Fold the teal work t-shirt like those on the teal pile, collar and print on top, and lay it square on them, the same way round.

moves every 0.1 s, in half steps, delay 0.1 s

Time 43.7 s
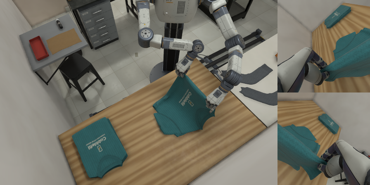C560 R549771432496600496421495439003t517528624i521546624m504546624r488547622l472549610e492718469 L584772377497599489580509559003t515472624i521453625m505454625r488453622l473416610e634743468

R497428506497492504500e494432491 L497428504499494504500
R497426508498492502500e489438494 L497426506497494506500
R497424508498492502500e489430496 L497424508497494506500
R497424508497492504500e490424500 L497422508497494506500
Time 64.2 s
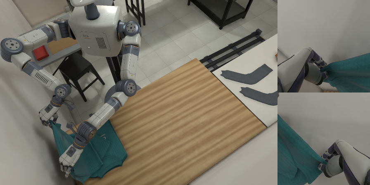C560 R354745340472591470438459433002t517529624i521547625m504546625r488547622l472549610e324671415 L388746285470585456548553570003t514470623i522452625m504452626r488452622l473416610e461732388

R484520489498502502500 L482518489
R485516491 L487516492498498502500
R492510497 L491508496
hold
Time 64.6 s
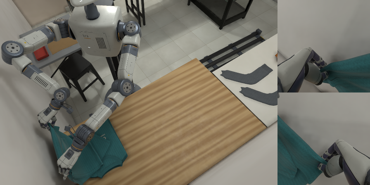C560 R350749338471591470437458434002t517529624i521547625m504546625r488547622l472549610e323675414 L384749282470584455547554570003t514470623i522452625m504452626r488452622l473416610e456731389

L500500500
hold
hold
hold
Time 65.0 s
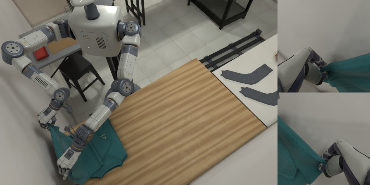C560 R350749338471591470437458434002t517529624i521547625m504546625r488547622l472549610e322675414 L384749282470584455546555570003t514470623i522452625m504452626r488452622l473416610e456731389

hold
R500498500
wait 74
R502508502 L502508500
R502518502 L502518500500502500500
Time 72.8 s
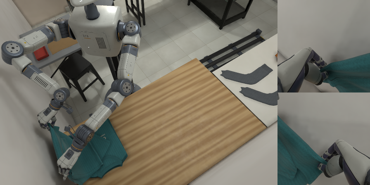C560 R350749338471591470437458434002t517529624i521547625m504546625r488547622l472549610e323675414 L384750282470584455546554570003t514470623i522452625m504452626r488452622l473416610e456731389

R504526503500502500500 L504526501500504500500
R506526503 L506528503
R507528505 L508530503500504500500
R509528506 L509528506
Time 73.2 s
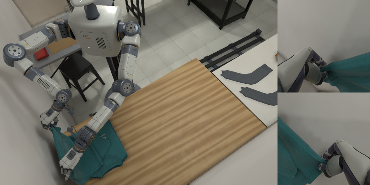C560 R351755339471591470437458435002t517529624i521547625m504546625r488547622l472549610e324678412 L385755283469584456548554569003t514470623i522452625m504452626r488452622l473416610e456732389

R509526508 L513526506500504498500
R512526510500502500500 L515528509500504498500
R518528511 L516526511502504500500
R524528514 L522526514502504500500
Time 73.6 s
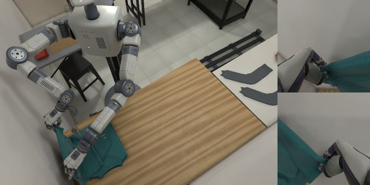C560 R353760340471591470436458435002t517529624i521547625m504546625r488547622l472549610e325681410 L387761284468584457551554568003t515470623i522452625m504452626r488452622l473416610e459736390

R525526517502502498500 L528526515500504500500
R529526519 L529526519500506500500
R531526520 L531528520502506498500
R533526522500502500500 L533526520502506498500
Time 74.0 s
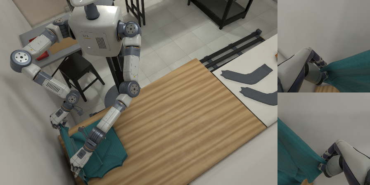C560 R359766344471591471435459436002t517529624i521547625m504546625r488547622l472549610e329685407 L393766288467585459553553566003t515470623i522452625m504452626r488452622l473416610e465741392

R533526522 L533526520500506500500
R533526522 L535528522500506500500
R535526522e518534489 L535526522502506500500
R535526522502502498500e510542492 L535524522502506500500
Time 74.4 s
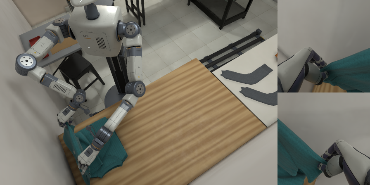C560 R366771348471591471435459436002t517529624i521547625m504546625r488547622l472549610e334689405 L400772292466585460556552564003t515470623i522452625m504452626r488452622l473416610e473747395

R535526522e518540491 L537526523502506500500
R537524523500502500500 L537526523500506498500
R538526525500502500500 L539526523500506498500
R538526525 L537524523502506500500
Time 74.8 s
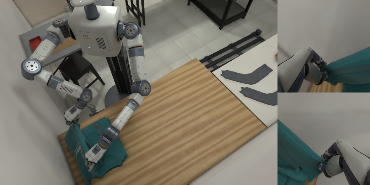C560 R373777353471592472434460437002t517529624i521547625m504546625r488547622l472549610e338696403 L408777297465586462559551562003t515470623i522452625m504452626r488452622l473416610e482751398

R536526525 L537526523502506500500
R535528522500502498500 L535528522500506498500e536508517
R535530522 L537530523500508498500
R535530522 L537530523
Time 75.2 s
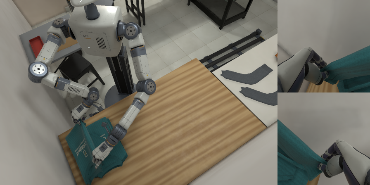C560 R381783357471592473433460437002t517529624i521547625m504546625r488547622l472549610e345702401 L415783301464586464562550560003t515470623i522452625m504452626r488452622l473416610e489754401

R535530522502502500500 L535530520502506500500
R535530522 L533530520502506500500
R531530522 L533530520502506498500
R531532522500502498500 L531532522500506498500
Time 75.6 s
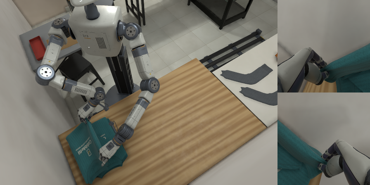C560 R388789362471592474432461438002t517529624i521547625m504546625r488547622l472549610e352708400 L423789305463587467565550558003t515470623i522452625m504452626r488453622l473416610e495756405

R529530519e522544504 L529530519500506500500
R529530517e511556508 L529532517502506500500
R527530517e510558510 L527530517502506498500
R525530517500502500500e510558512 L525530517500506498500i496523487
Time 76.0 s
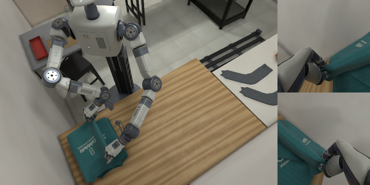C560 R395795365471592474431461439002t517529624i521547625m504546625r488547622l472549610e356716400 L429796309462587469567549555003t516470623i522452625m504453626r488453622l473416610e498759409

R522530516e510556514 L524530514500506498500
R522530516500502498500e507554516 L522530512
R520528514e507552518 L520528512502504500500
R518528511e507550518 L518526511500504500500
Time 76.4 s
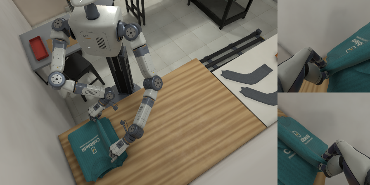C560 R400802369471593475430462439002t517529624i521547625m504546625r488547622l472549610e358728403 L434802312462588471570548553003t516470623i522451625m504453626r488453622l473416610e500761412

R516526511e507548519 L518526511500504498500
R516526511e509546520 L516526511500504498500
R516524511e509538518 L515522509500504500500
R514522511500502500500e511532516 L513524508502504500500
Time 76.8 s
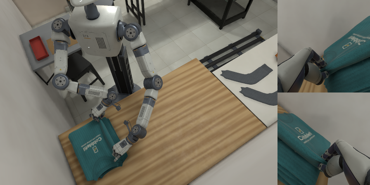C560 R403807371471593475430462439002t517529624i521547625m504546625r488547622l472549610e360738407 L437807314461588472572548551003t516470623i522451625m504453626r488453622l473416610e500762414

R513520508e510526514 L513522508
R509518506e508522514 L511518508500504498500
R505512505500500498500e503514509 L507512505
hold
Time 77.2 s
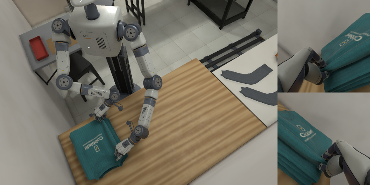C560 R405811372471593476429462440002t517529624i521547625m504546625r488547622l472549610e362744410 L440811316461588473573547549003t516470623i522451625m504453626r488453622l473416610e500764415

hold
hold
hold
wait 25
R504502503502498500500 L504502501
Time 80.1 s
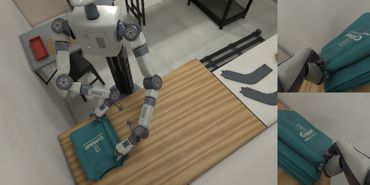C560 R405811372472593476429463440002t517529624i521547625m504546625r488547622l472549610e362744410 L440812316461588474573547549003t516470623i522451625m504453626r488453622l473416610e500763414

R508502503e499512506 L508502503500500502500
R511502506502496498500e496518509 L511504506
R511504508503494496500e494516509 L513504508498500502500
R513504508503494496500e496512509 L513502506498500502500
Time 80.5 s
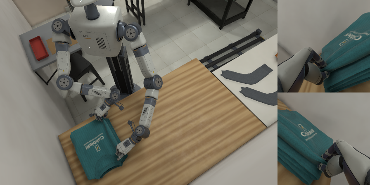C560 R407812373473593476430464438002t517529624i521547625m504546625r488547622l472549610e362746411 L441812317460588473573548549003t516470623i522451625m504453626r488453622l473416610e500764415

R513504508500494498500e498514510 L513504506497500504500
R511502506500494498500e499512508 L513504506
R509502506502496498500e499510506 L511504506
R506502503
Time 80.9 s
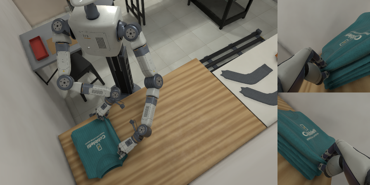C560 R409812374475594476432465435002t517529624i521547625m504546625r488547622l472549610e362749413 L444813318459587472572550548003t516470623i522451625m504453626r488453622l473416610e501765417

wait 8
Rt503539482 Lt504463483l500501500
Rt502532487i498486493m501497497r499505501l499505501 Lt503470487i498515492m500505495r499495501
Rt499511497i500508500m500515501r499518502l498516502 Lt500491497i499494500m499489499r499482502l500502500
Rt498490501i500524502m500527502r499527501l499524501 Lt499511501i500478501m500472502r499473501l500502500
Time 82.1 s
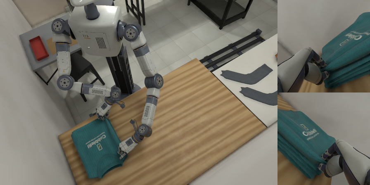C560 R410812375475594476433466435003t517529624i521548625m504546625r488548622l472550610e362749414 L444813318459587472572550548003t516470623i521451625m504452626r487452622l473417610e502765418

Rt497484501i500527500m500530501r500521499l501521499 Lt500516501i501476500m501473500r500476499
Rt498480501i499523498m500521499r501511498 Lt500520502i500478499m501479499
Rt499490500i499513499m500509499r501508499l502508499 L500500500t500510500i500487499m500492498r501493499
Rt500498500i499504500m500501499l501506499 Li500495500
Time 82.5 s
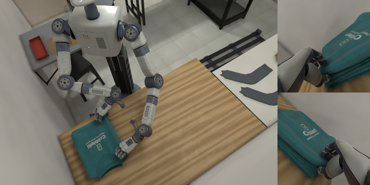C560 R410812375475594477433466434043t515518624i522574625m504577626r487573622l471574610e362749414 L444813318459587472572550549040t515480624i521427626m504424626r487425622l472419610e502765418

Ri500500501m500499500r500504500
Lm500501500
Lt500500501
Lt500499501
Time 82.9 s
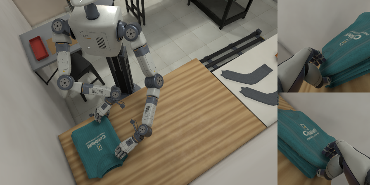C560 R410812375475594477433466435047t515515624i521578625m504578625r488578622l472580609e362749414 L444813318459587472572550549048t515485624i521422626m504422625r488422622l472419610e502765418

hold
hold
Lt500499500
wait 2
R504488503 L504490503
R507476505 L511476508t500499499
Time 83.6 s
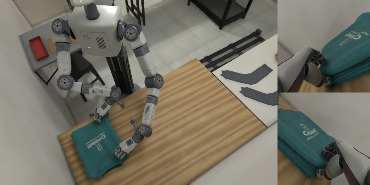C560 R410812375475594477433466435047t515516624i521578625m504578625r488578622l472580609e362749414 L444813318459587472572550549048t515485625i521422626m504422625r488422622l472419610e502765418

R511462508500498498500e504466478 L518462511
R512456512e508440465 L522456516502498498500
R512448512504496499500e511428461 L523448516505498497500
R512444512507496497500e508430467 L525444519505498495500
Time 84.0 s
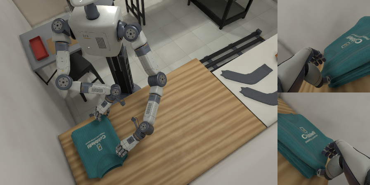C560 R412806376477594476433467434047t515516624i521578625m504578625r488578622l472580609e362743410 L447806320460587472572549549046t515484624i521422626m504422625r488422622l472419610e509764420

R509440508509496496500e495436473 L518440513508498491500
R502438502509494494500e479450480 L507436505510498490500
R497434495512492490500 L498432500511496486500
R495434493514490490500e462450485 L496434499513496484500
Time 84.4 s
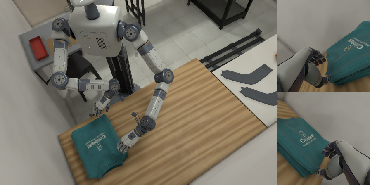C560 R414793378480596480434472430047t515516624i521578625m504578625r488578622l472580609e361730404 L451794323465591476574542553046t515484624i521422626m504422625r488422622l472419610e519757420

R496436491514490488500e466434484 L496436497515496482500
R498440489514488488500e466428486 L496440497516494480500
R496446489516488489500e465428490 L496444497516494480500
R496448489516488489500e462442495 L496448497516494480500
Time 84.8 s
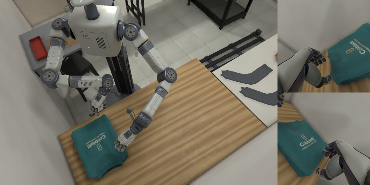C560 R413780377490599488438485423047t515516624i521578625m504578625r488578622l472580609e354717401 L451781323478596484576527559046t515484624i521422626m504422625r488422622l472419610e522747414

R496456489514490488500e465460500 L498456498515494482500
R496464489514490488500 L496462497513496484500
R497478493 L498476500508498491500
L500490500503498496500
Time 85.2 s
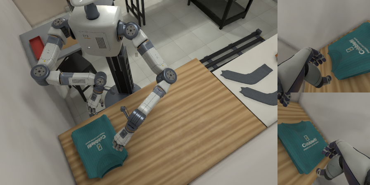C560 R413771375499600499444498417047t515516624i521578625m504578625r488578622l472580609e346708401 L451771323492599493576511564046t515484624i521422626m504422625r488422622l472419610e520740407

R502498500
R502500500500500500500
hold
Rt502501500i500502500
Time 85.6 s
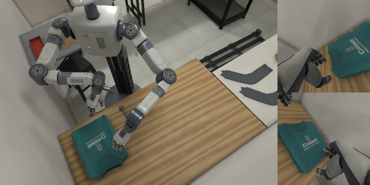C560 R413770375500600500444500417047t515516624i521578625m504578625r488578622l472580609e345707401 L451770323493600494576509565046t515484624i521422626m504422625r488422622l472419610e520739406

Rt524513499i501512500m500509502r500503500
Rt547535489i503541491m500528503r499517501l498507499
Rt552556472i504551482m500552494r497539496l494518495
Rt529567457i505549474m501561479r496555483l490530487
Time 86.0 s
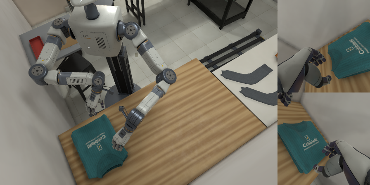C560 R413770375500600500445500417048t538527624i522592625m504588628r487583622l472581609e345707401 L451770323493600494576509565046t515484624i521422626m504422625r488422622l472419610e520739406

Rt495561457i503526481m501546476r496543481l490533481
Rt484537473i502513489r498524484l494522485
Rt486515490i501506494m500509491r499510491
Rt493503500r499508492l499504496
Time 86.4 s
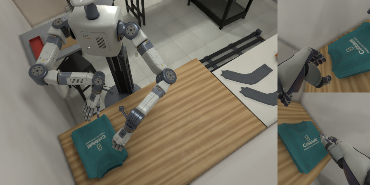C560 R413770375500600500444500417029t563600575i526640601m505650606r483637605l461617592e345707401 L451770323493600494576509565046t515484624i521422626m504422625r488422622l472419610e520739406

R500504500t497501500l499504495
R498518498t498501500m500501499
R495532495r500501499l500502497
R489540492498502502500l500502497
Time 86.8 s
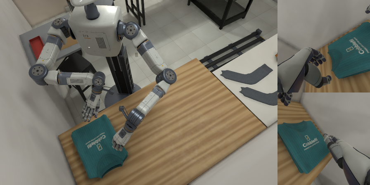C560 R413771375500600500445500417029t556604574i527643597m504653602r482645598l460621588e345708401 L451770323493600494576509565046t515484624i521422626m504422625r488422622l472419610e520739406

R482542487495506503500
R475548483495508505500
R468552476493508507500
R459554468490510508500
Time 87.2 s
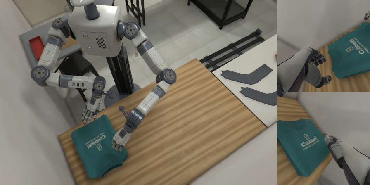C560 R409780372498600498442497419029t555604574i527643597m504654602r482645597l461621588e345712401 L451770323493600494576509565046t515484624i521422626m504422625r488422622l472419610e520739406

R452558463488512508500
R445560458488514510500
R437560454486516512500
R435560452485516514500
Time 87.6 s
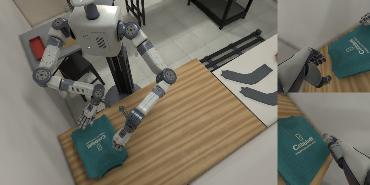C560 R399792365491599491436487424029t555604574i527643597m504654602r482645597l461621588e344717402 L451770323493600494576509565046t515484624i521422626m504422625r488422622l472419610e520739406

R435560452485516514500
R441560453486516512500
R445558456486516510500
R454554463488512508500
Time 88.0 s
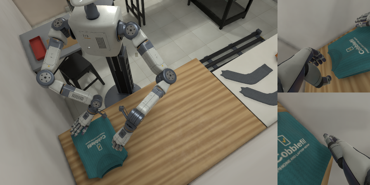C560 R385805355480597484429474434029t555604574i527643597m504654602r482645597l461621588e345724404 L451770323493600494576509565046t515484624i521422626m504422625r488422622l472419610e520739406

R464552473491508506500
R478550484495506505500
R489544492
R496540497498502502500
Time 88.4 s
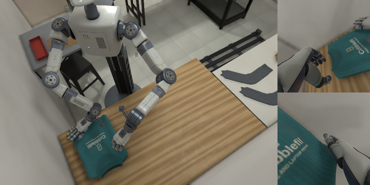C560 R377816349474594480426467441029t555604574i527643597m504654602r482645597l461621588e348731406 L451770323493600494576509565046t515484624i521422626m504422625r488422622l472419610e520739406

R500536500
R500530500
R500526500
R500522500
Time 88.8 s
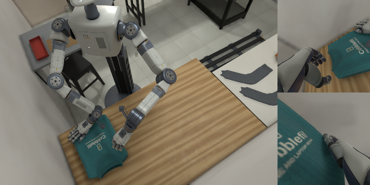C560 R376823348473594479426466442029t555604574i527643597m504654602r482645597l461621588e352736407 L451770323493600494576509565046t515484624i521422626m504422625r488422622l472419610e520739406

R500518500
R500514500
R500510500
hold
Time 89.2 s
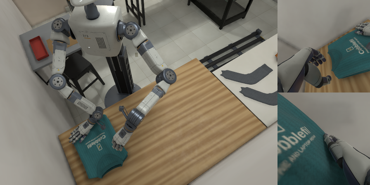C560 R376827348473594479426466442029t555604574i527643597m504654602r482645597l461621588e354739408 L451770323493600494576509565046t515484624i521422626m504422625r488422622l472419610e520739406

hold
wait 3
R500504500
R500506500
R502510500r501499500
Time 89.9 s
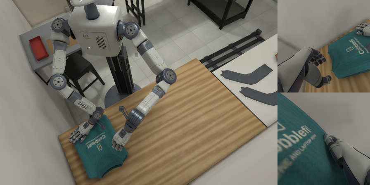C560 R376828348473594479426466442029t555604574i527644597m504654602r482645597l461621588e354739408 L451770323493600494576509565046t515484624i521422626m504422625r488422622l472419610e520739406

R502512500
R500512500
R500510500
Rl499503496
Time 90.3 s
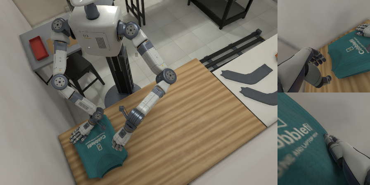C560 R376830348473594479426465442029t555604574i527644597m504654602r483645597l461621588e355741409 L451770323493600494576509565046t515484624i521422626m504422625r488422622l472419610e520739406

Rr500500501
Rt501500500l499503495
Rl499503495
Rl499503495
